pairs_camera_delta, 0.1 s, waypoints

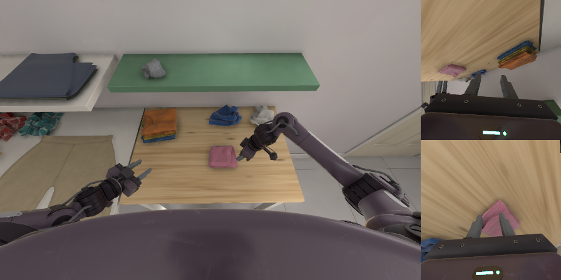R 149 74 749, -28 45 85, -53 66 -53, 38. L -273 110 631, 35 -33 88, -77 -63 7, 44. Base. Head 0 58. Camera 746, 0 -53 -85

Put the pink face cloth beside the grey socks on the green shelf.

R: position x=-5 y=+6 z=-4 rotation rx=+2.5 ry=-2.1 rz=-17.0 grip=-1 | L: position x=-1 y=+0 z=+0 rotation rx=+0.3 ry=-0.3 rz=+0.2 | base forward=+0 left=+0 turn_left=+0.0 | head pan=-0.2 tilt=+0.0
